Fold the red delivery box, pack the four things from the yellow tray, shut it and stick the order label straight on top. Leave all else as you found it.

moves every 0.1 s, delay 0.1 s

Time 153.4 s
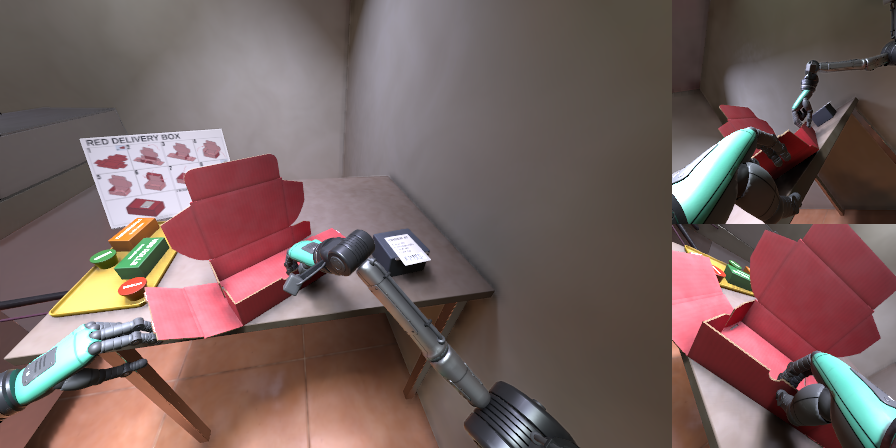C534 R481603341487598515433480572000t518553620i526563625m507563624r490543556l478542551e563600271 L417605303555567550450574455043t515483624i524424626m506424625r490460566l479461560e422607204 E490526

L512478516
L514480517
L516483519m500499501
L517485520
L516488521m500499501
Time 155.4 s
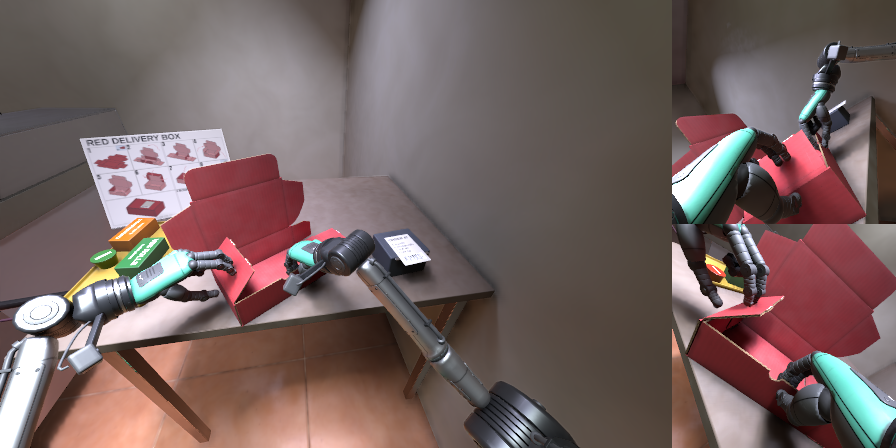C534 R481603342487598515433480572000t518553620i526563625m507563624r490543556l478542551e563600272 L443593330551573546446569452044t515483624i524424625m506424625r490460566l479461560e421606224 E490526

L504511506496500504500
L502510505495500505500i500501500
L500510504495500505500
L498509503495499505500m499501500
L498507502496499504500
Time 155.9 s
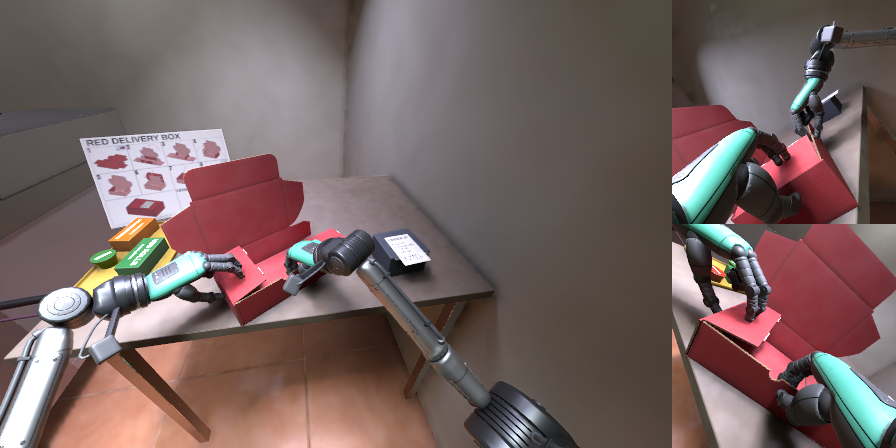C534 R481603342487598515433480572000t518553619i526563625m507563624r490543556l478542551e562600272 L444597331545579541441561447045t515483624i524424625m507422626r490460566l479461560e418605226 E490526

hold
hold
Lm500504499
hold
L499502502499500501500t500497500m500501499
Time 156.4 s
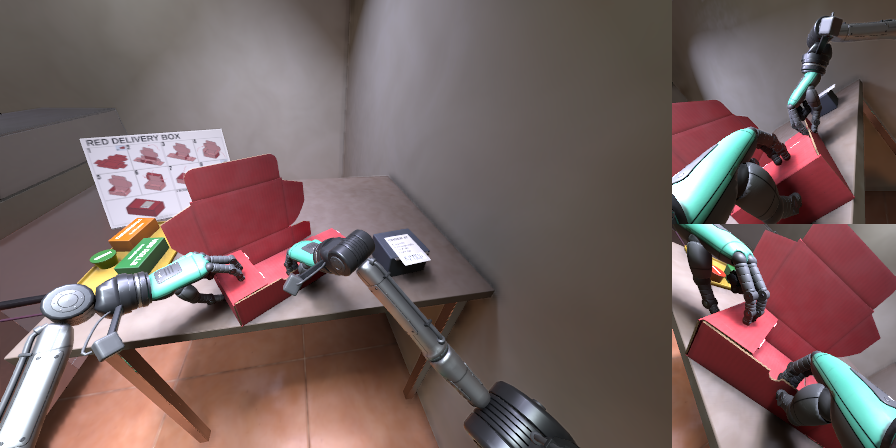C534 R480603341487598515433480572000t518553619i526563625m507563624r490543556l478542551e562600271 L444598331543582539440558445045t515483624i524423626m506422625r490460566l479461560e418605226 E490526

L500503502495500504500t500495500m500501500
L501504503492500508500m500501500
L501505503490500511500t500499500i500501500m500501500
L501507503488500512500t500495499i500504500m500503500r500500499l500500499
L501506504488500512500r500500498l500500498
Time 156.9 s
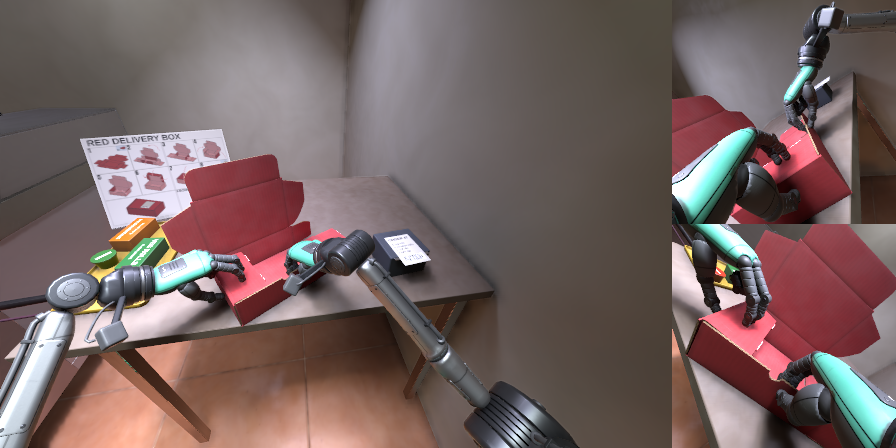C534 R481603342487598515433480572000t518553620i526563625m507563624r490543556l478542551e562600272 L444599332533589530434545440041t515479624i524423625m506422625r490460566l479461560e413601230 E490526

L501506503490500511500
L500505502494500507500
Lr500500499
Ll501500499
L500503502
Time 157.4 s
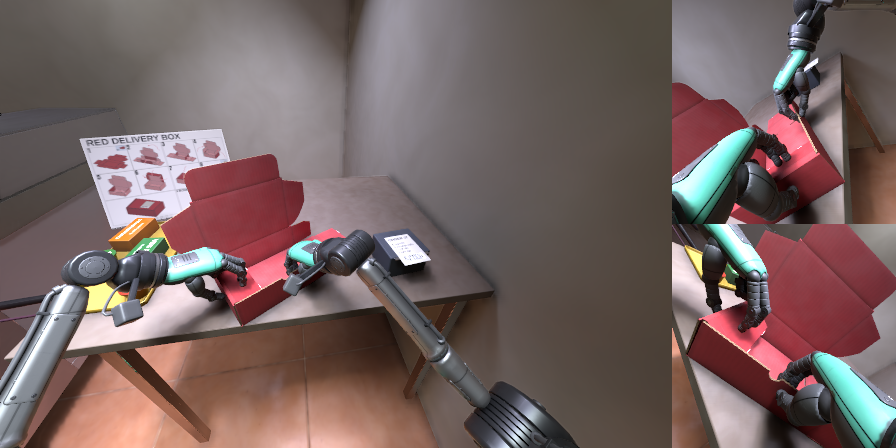C534 R481603341487598515433480572000t518553620i526563625m507563624r490543556l478542551e562600271 L444600331522595520429530436034t515474623i524426625m506424625r490460564l478461558e410599234 E490526

L500503502498500501500
L500504502494500506500
L500506503489501511500
L500508503488501513500
L500508503488500512500
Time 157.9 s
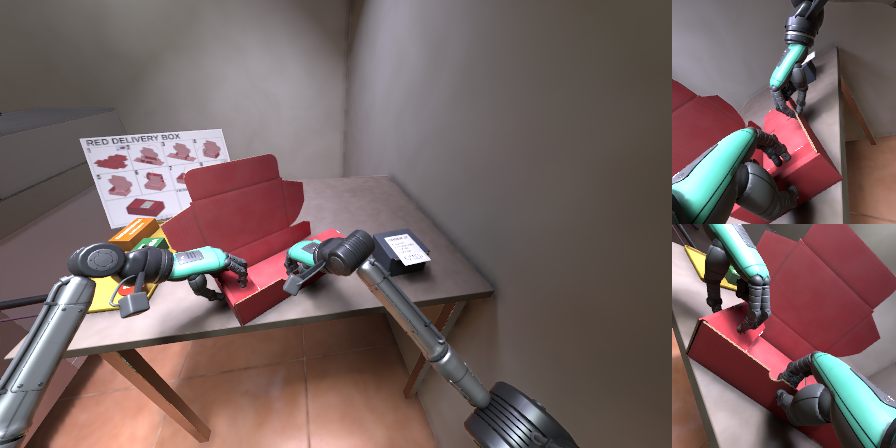C534 R481603341487598515433480572000t518553620i526563625m507563624r490543556l478542551e562600272 L444601332515598513427520434034t515474623i524426625m506424625r490460563l479461557e409597238 E490526

L500508503489500511500
L499506503493500508500t500497500i499505500m500504500
hold
Lt500497500i499505499
Lt500497500i500505499m500503500
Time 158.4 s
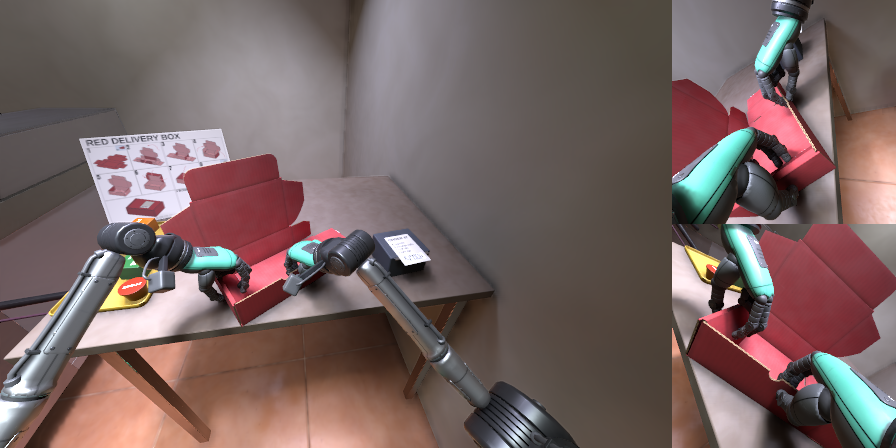C534 R480603341487598515433480572000t518553620i526563625m507563624r490543556l478542551e562600271 L443604332499600499426499433029t515472623i523428626m506427625r490460563l479461557e407592245 E490526

hold
L499501502499500500500m500503499
L499501502498500501500t500497499i499505499m500503499
L499501502498500502500
L499501502498500502500t500496499i499506499m500503500
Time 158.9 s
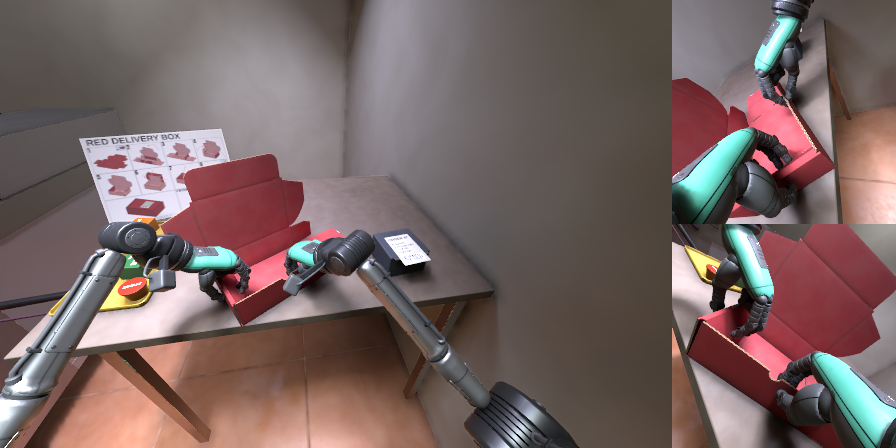C534 R481603341487598515433480572000t518553620i526563625m507563624r490543556l478542551e562600271 L443604332498600498426497433026t516470623i524429625m506429625r490460563l479461557e408592246 E490526

Lt500495499r500499499
L499502502498500502500t500494498m500503499l500499499
L499504502494500506500t500492498i500506499m500504499
L500506503492500509500t500492498i500506499m500505499r499500499
L500505503494500507500t500492498i499506499l500500499
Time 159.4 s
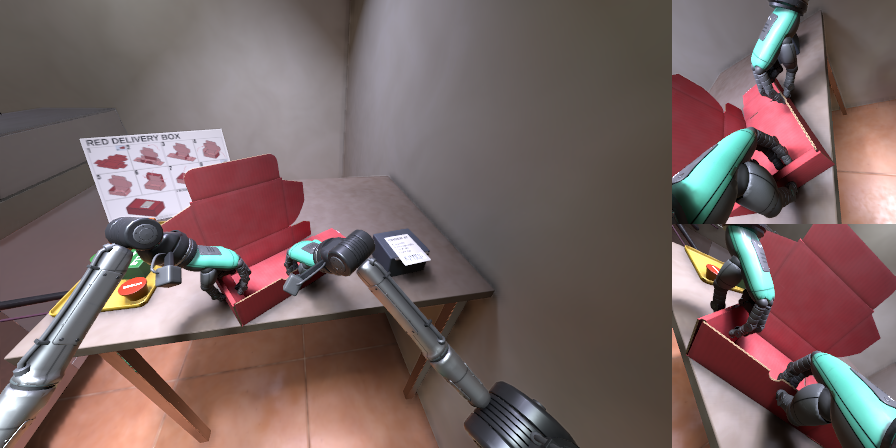C534 R481603341487598515433480572000t518553620i526563625m507563624r490543556l478542551e563600272 L443604332493600494426491433021t516468623i523432625m506431624r491459562l479460556e408590248 E490526

Lt500490498i499506499m500504499r500500499
Lt500489497i499505499r500500499l500500499
Lt500487496i500506499m499504499r500499498l500500499
Lt501487496i499507499m499504499r500499498l500499498
Lt501487496r500499497
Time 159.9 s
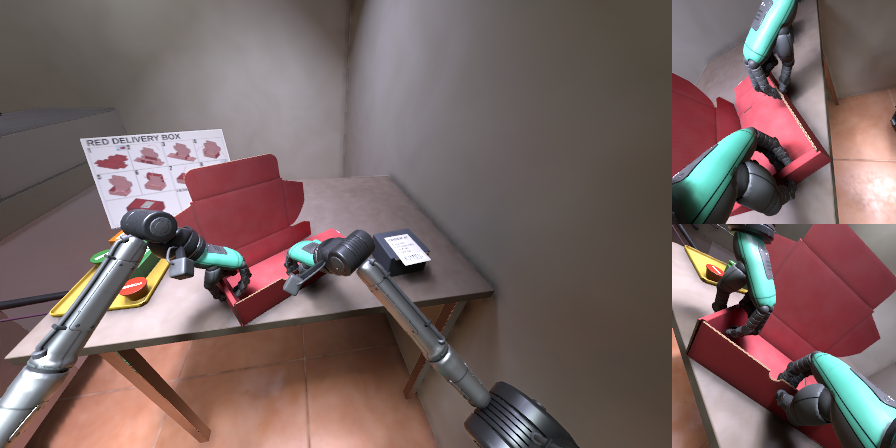C534 R481603342487598515433480572000t518553620i526563625m507563624r490543556l478542551e563600272 L442605332487598489427483434015t516466623i523436625m506435624r490459561l478460555e408589251 E490526

Lt501484495i499507498m500504499l501499498
Lt501483494
Lt501481493i499508497m500505498
Lt501481493i499509498r500500501l500500501
Lt501480492i499509497m500506498
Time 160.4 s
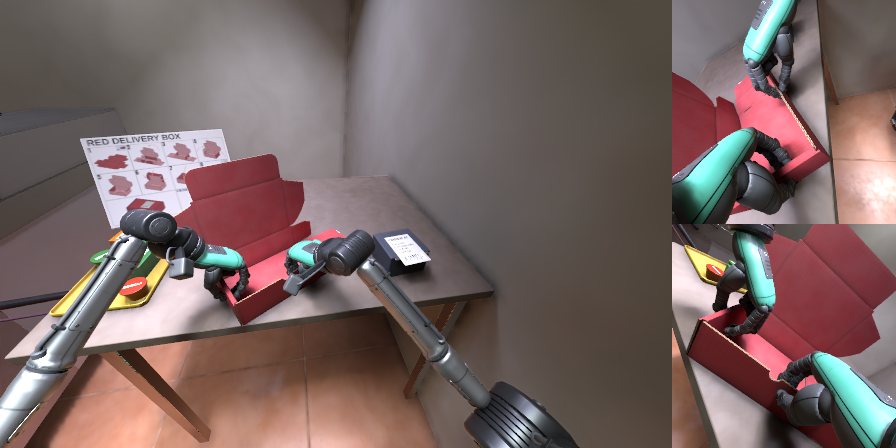C534 R481603342487598515433480572000t518553620i526563625m507563624r490543556l478542551e563600272 L442605332487598489427483434010t516464622i523439624m506438623r490458558l479459553e408589251 E490526

L501502503t502479492i499509497
Lt502478491i499509497m500505499
L502502503500500499500t502477490m500505499
L502502503501500498500t502476489i498509497m500506498r500500499l500500499
L501501502503500495500t502475489i498510497
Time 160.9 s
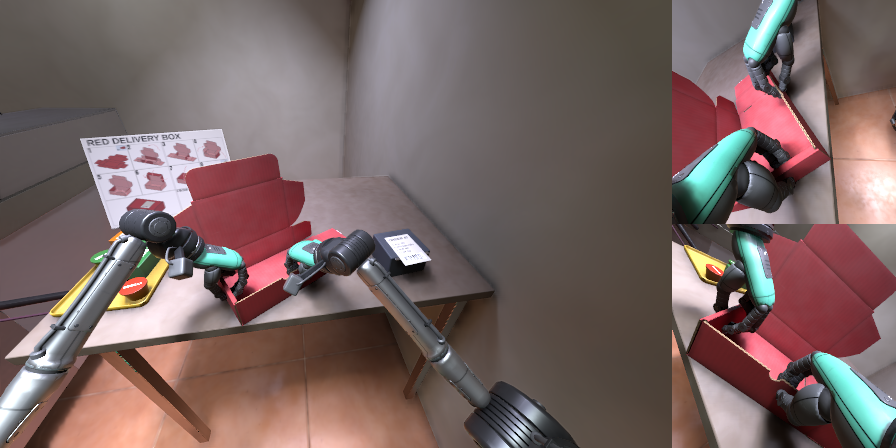C534 R481603342487598515433480572000t518553620i525563625m507563624r490543556l478542551e563600272 L442605332487599489427483434005t516462622i523442624m506442623r490458559l478459554e408589251 E490526

L500500502506500493500t502474488i498510496
L499498501509500490500t503473487i499511495m499507497
L499497501510500489500i498512495
L498496500511500488500t503471486i498514495m499510496
L498495500510500489500t503470485i498515494m500511495r500499499
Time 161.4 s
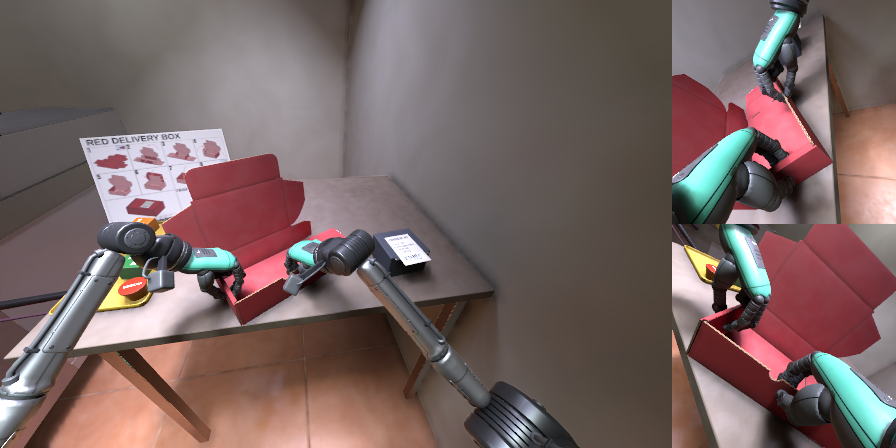C534 R481603341487598515433480572000t518553620i525563625m507563624r490543556l478542551e563600271 L442604331501600501426501433004t516460622i523442624m506441624r490458558l478459553e407593242 E490526

L499495501507500492500t504469484i498516494m500512495l500500499
Lt504468483i497518493m499514493
Lt504467482
Lt504466481i496518492
L500498501t504464479m500515492r500500499
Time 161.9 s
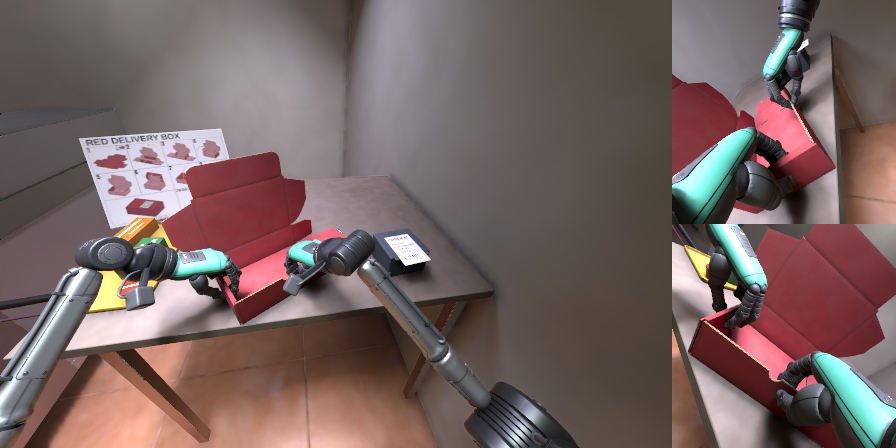C534 R481603341487598515433480572000t519552620i525563625m507563624r490543556l478542551e563600271 L442603331510599509426513433003t515460623i525443625m505442625r490457557l478459552e407595239 E490526

hold
L500500501499500500500t505463478i494519491l501499499
L501508501496500504500
L502515500493500507500
L502517500494500505500
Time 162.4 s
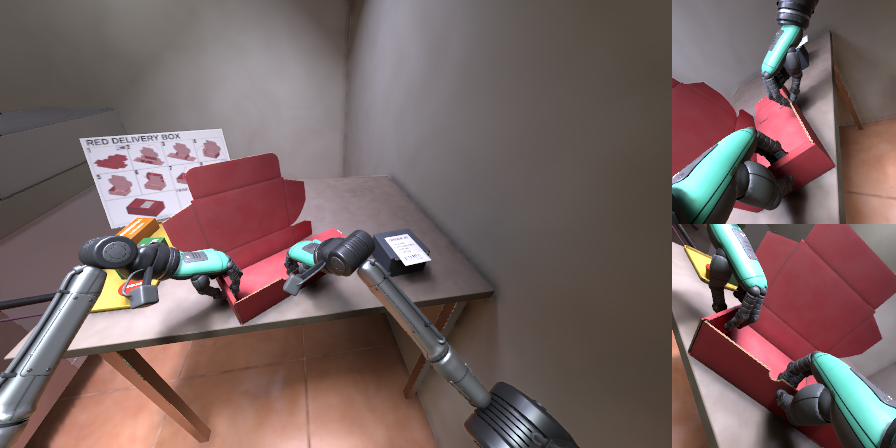C534 R481603342487598515433480572000t518553620i525563625m507563624r490543556l478542551e563600272 L442604332505600506426507433002t515460623i524442625m507442624r490457557l479458551e407594241 E490526

L501518499t505465480r499500499
L500517499t506464479m498516491
hold
hold
L500516500
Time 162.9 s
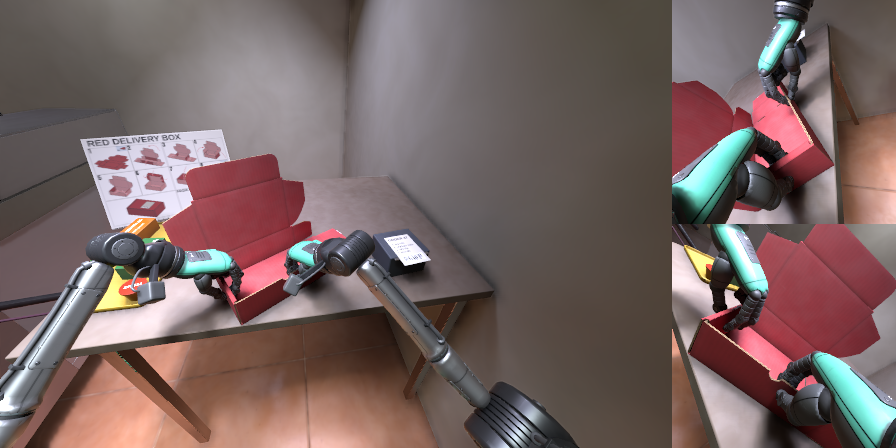C534 R481603342487598515433480572000t518553620i525563626m507563624r490543556l478542551e562600272 L441605332504600505426506433002t514460623i523443625m505442624r489457556l478458551e406594242 E490526

hold
L500516500497500501500
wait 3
L500518500
L500519500
L500520500
L500521500
R500516500
hold
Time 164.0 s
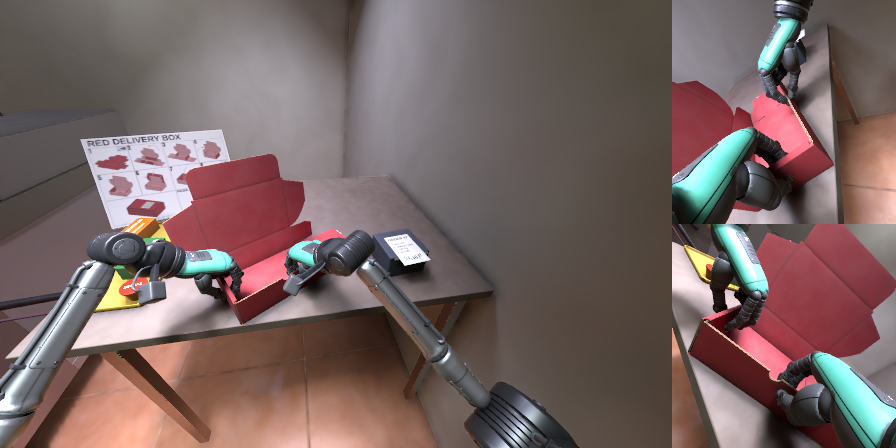C534 R481603342487598515434480572000t518553620i525563626m507563624r490543556l478542551e562600272 L441605332503600505426506433002t514460623i523443625m505442624r489457556l478458551e406594242 E490526

L500522500
hold
hold
L502521501492500506500t504473487i498514494m501512494
L503519501487500510500t501492498i499504499m500504499
L504518502485501513500t500501500i500499500m499500500
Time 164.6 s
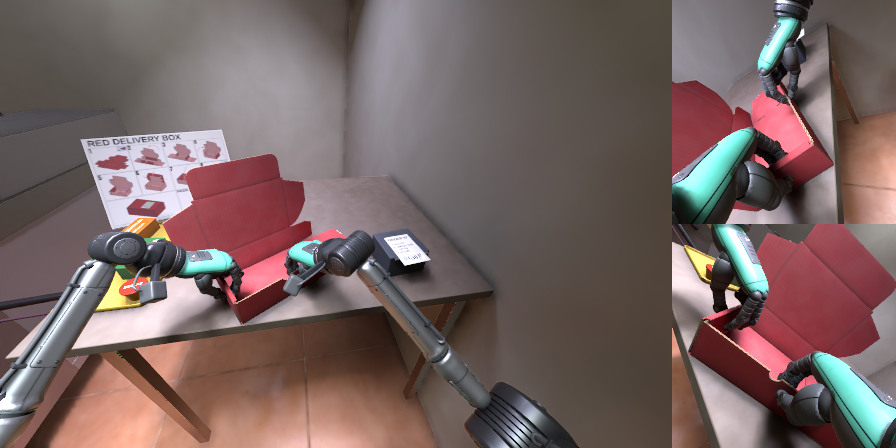C534 R481603342487598516434480572000t518553620i525563626m507563624r490543556l478542551e562600272 L441605332501600503426503432003t514460623i524443625m505442624r489457556l478458551e406593243 E490526

L504516502486501513500t501500499i499498500m499498500
L501512501490500508500t501499499i500497500m500497500
Lt501499499i500497500m500496500
Lt501504500i500494501m500493501r500500503l500501501
Lt502506500m501495501r500501505l500501503
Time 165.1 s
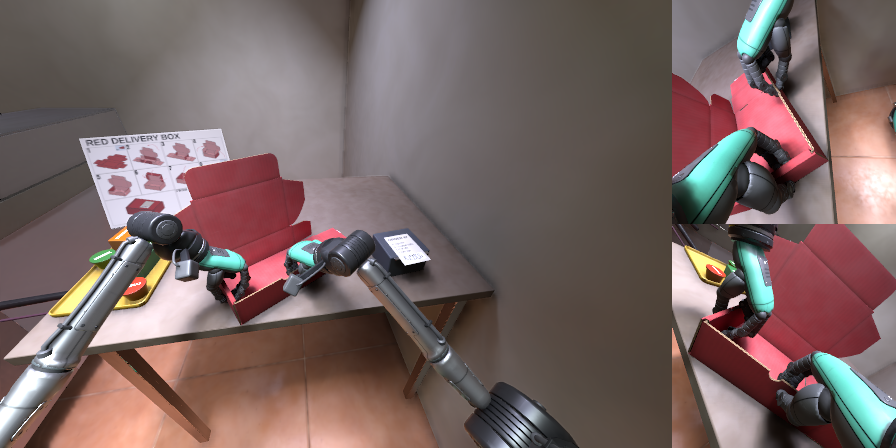C534 R481603341486598515433480572000t518553620i525563626m507563624r490543556l478542551e562600271 L442607332485598487427480434011t513466623i523440625m505439624r489457554l478458551e408588252 E490526

Lt502507500i500496500m501497501r500503510l501503505
Lt501498501i500505500m502502501r501503512l501502508
Lt500496501m501503501r500502510
Lt500496501m501504501
Lt500495500i500506500m500505500
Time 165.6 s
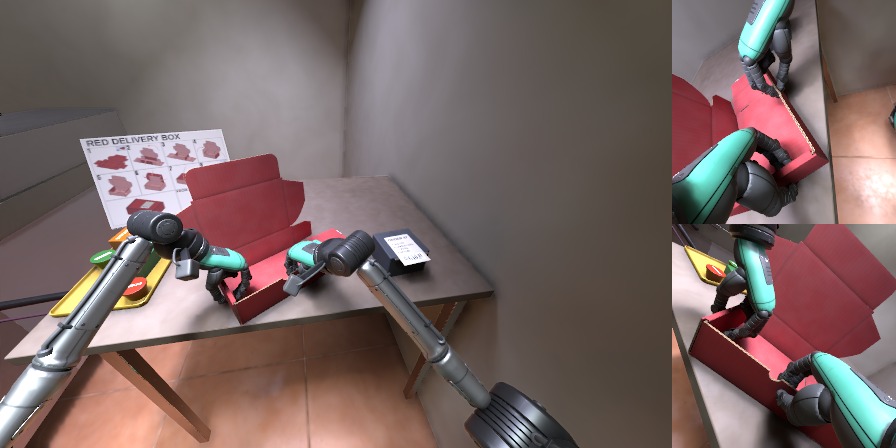C534 R481603342486598515433480572000t518553620i525563626m507563624r490543556l478542551e562600272 L443606332485598488427480434014t515468624i523440626m506437625r490460560l478461559e408588252 E490526

Lt500495500i500505500m500506500r500500506
Lt500497500i500506500m500506500
Lt500500499i500501500m500506500
Lt500500499i500500499m500506499
Lt501486496i499508497m499505497r500500505
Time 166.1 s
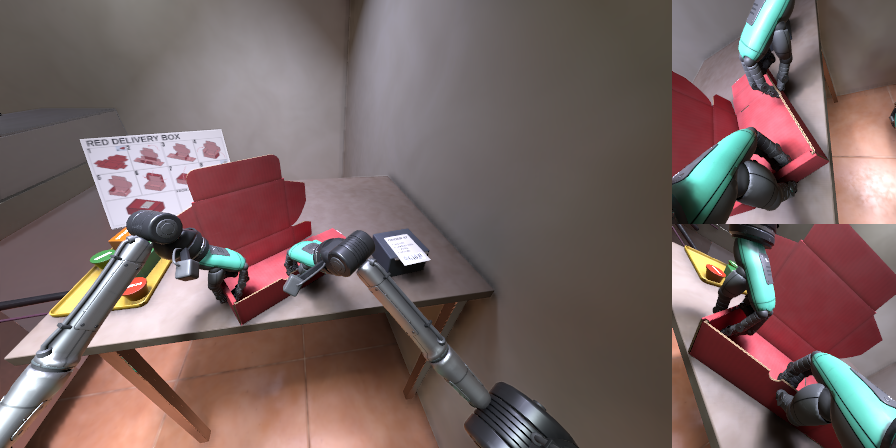C534 R480603342486598515433480572000t518553620i525563626m507563624r490543556l478542551e562600272 L443606332485598488427480434008t515467625i524444626m507444626r490460560l478461559e408588252 E490526

Lt503470489i497516494m499512493r500500503l501500498
Lt505458478i495522490m498518488r500499500
Lt506457476i494522489m498519488r500499499l501499497
Lr500499498
Lr500499498l501500498
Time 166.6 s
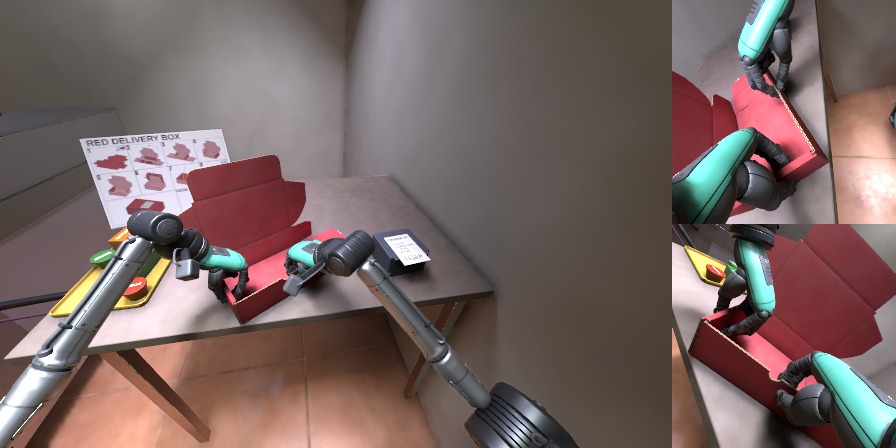C534 R480603341486598515433480572000t518553620i525563626m507563624r490543556l478542551e562600271 L443606332485598487427480434003t515465624i524447626m507446624r490458559l479460557e408588252 E490526

Lr500499498l500500498
Ll500500498
hold
L497509499500500500500l500499498
L497508499501500499500
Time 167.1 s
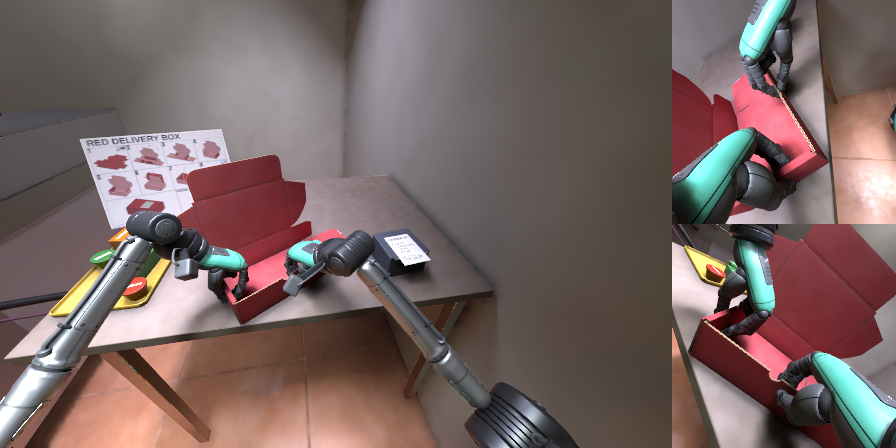C534 R480603341486598515433480572000t518553620i525563626m507563624r490543556l478542551e562600271 L443606332486598488427482434003t515464624i524446626m507446625r490457556l478460554e408589251 E490526

L496507499502500497500
L495506498503500495500i494522489r500500499l500499498
L495504498505500494500
L495502498506500493500
L494500498507500491500
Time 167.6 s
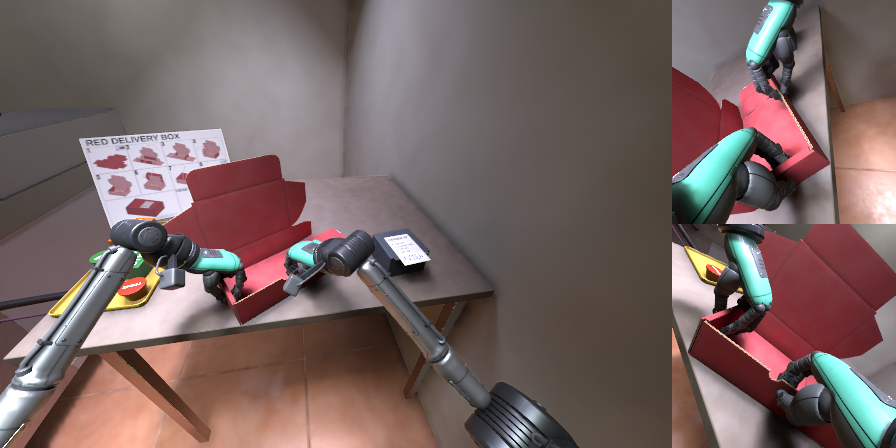C534 R480603341486598515433480572000t519553620i525563625m507563624r490543556l478542551e562600271 L442606331494600495426492433003t515464624i525446626m507445625r490456556l478458551e407591247 E490526

L494499498508499490500
R501515500 L494498498508499490500
L494497498507499491500
L495497499504499493500
L496498500502499496500
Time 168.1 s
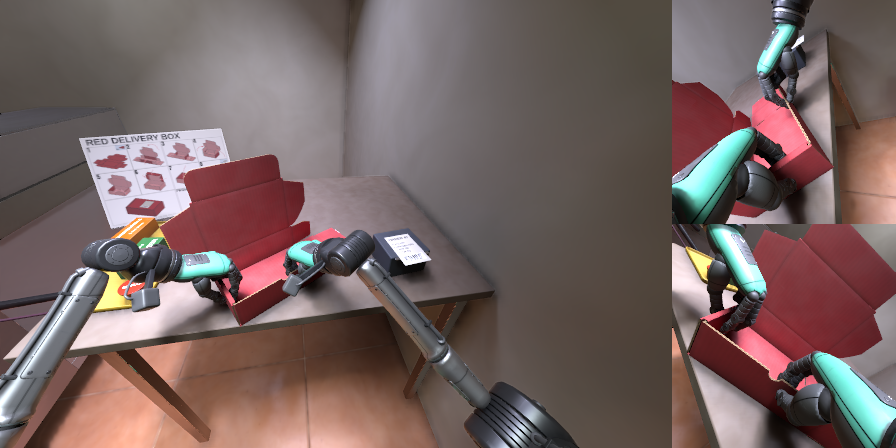C534 R480603341486598515433480571000t519553620i526563625m507563624r490543556l478542551e563600271 L442605330509599508426512434003t516464624i525446626m507446625r490456556l478458551e406595238 E490526

hold
hold
L497500502499498500500
L497505503496498503500
L497510503493499506500
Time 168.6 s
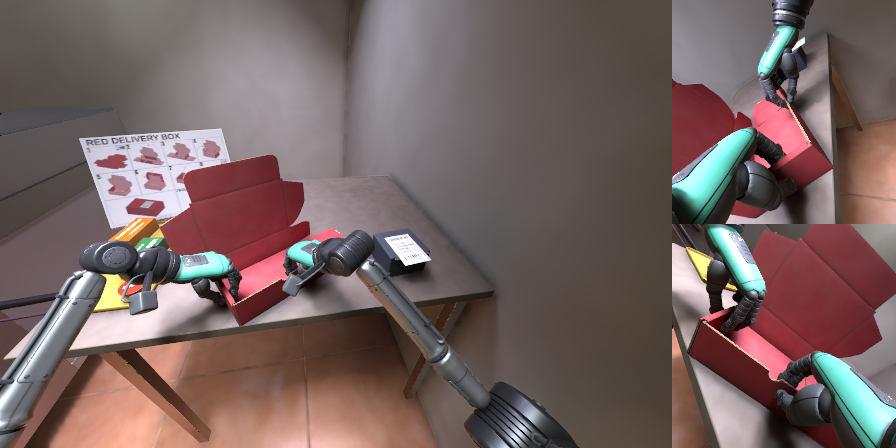C534 R480603341486598515433480571000t519553620i526563626m507563624r490543556l478542551e562600271 L442605331507600507426510434003t516464624i525446626m507446625r490456556l478458551e406595239 E490526

L497513503494499504500
L496515502
R502516501 L496516502
hold
hold
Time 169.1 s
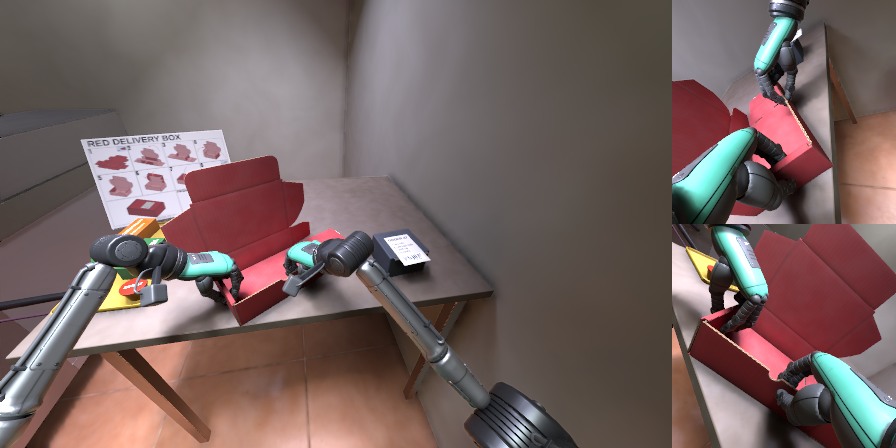C534 R480603342486598515433479572000t519553619i526564626m507564624r490543556l478542551e562600272 L442606331503600505425505434003t516464624i525447626m507446625r490457554l478458551e406594242 E490526

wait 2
Lt502471487i496514493m498512493
Lt500493498i499503499m500503499
L496516502497499500500t500501500i500499500m501499500r500500501
Lt500501500i499498500m501499500
L496516501t500501500i499498500m500498500r500500501
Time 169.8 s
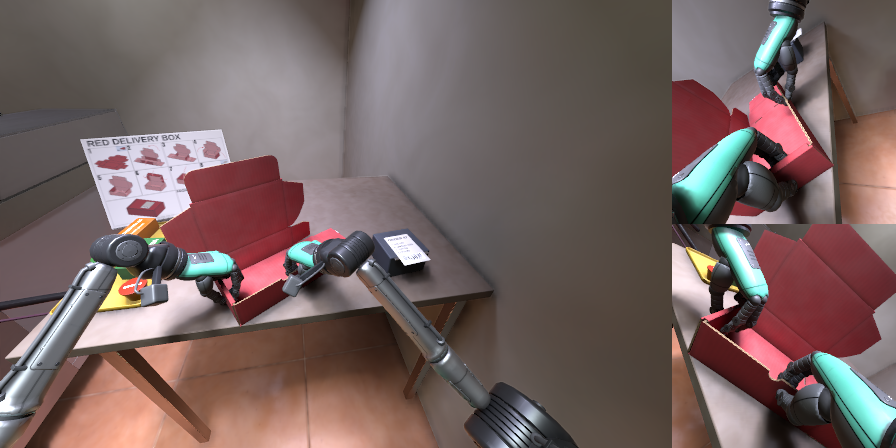C534 R480603341486598515433479571000t519553619i526564626m507564624r490543556l478542551e562600272 L442606332502600505426505433007t517467625i525445626m507445625r490457554l478458551e406594242 E490526

Lt500501500i500497500m500497500r500500501
Lt499505499i500492500m501493500r500502503l500501501
Lt499509499i500489500m500489500r499501506l500500503
Lt498508499r499503512l500501504
Lt499503500i499495499r499502514l501501503
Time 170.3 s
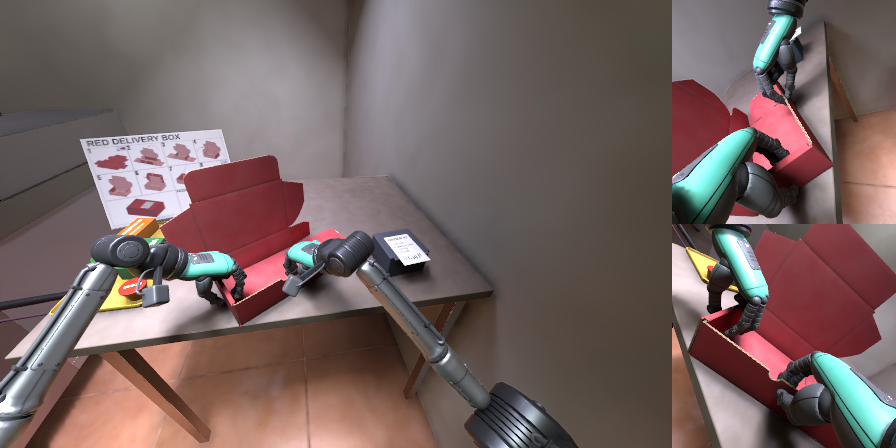C534 R480603341486598515433479571000t519553619i526564626m507564624r490543556l478542551e562600272 L442606332501600505426505433026t516475624i525434626m506434625r490458555l477459553e406594241 E490526

Lt499499500l501502505
Li499499500r500500511
Lr500500511l501501504
Lr500499511l501500502
Lr500499512
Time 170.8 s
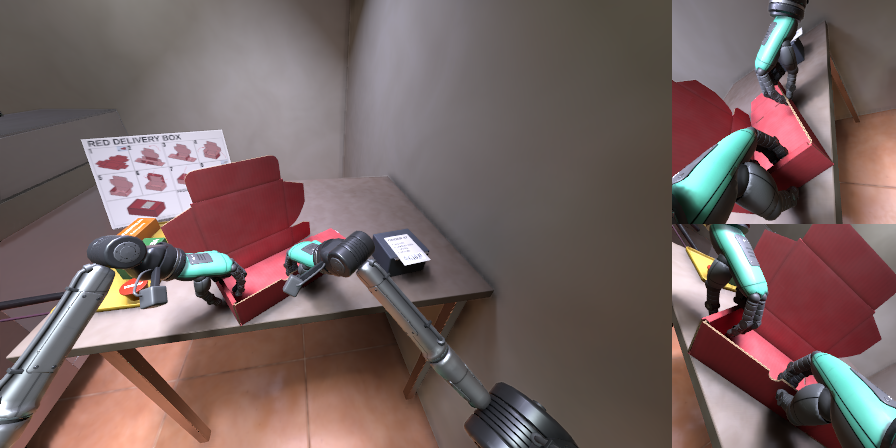C534 R480603342486598515433479572000t519553619i526564626m507564624r490543556l478542551e562600272 L441605332502600507426506433027t515474624i524432625m506433625r490462562l478461559e406594241 E490526

L498517502i500501500r500498512
Lr500497512
Lr500496512
Lr499495512
hold
Lr499495511
L499517503
L499513502r499495510
L499507502
